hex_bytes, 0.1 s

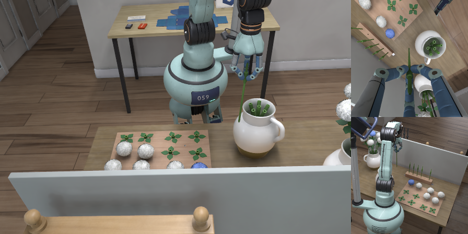R 198 503 824, -1 100 0, 96 1 29, 7, tips 0 -11 145, 9 6 146, -11 6 146. Base. Camera 930, -4 63 78, 100 6 0

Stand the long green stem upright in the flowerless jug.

8649127CB8197F5802DE4800800800800800800800800800800800800
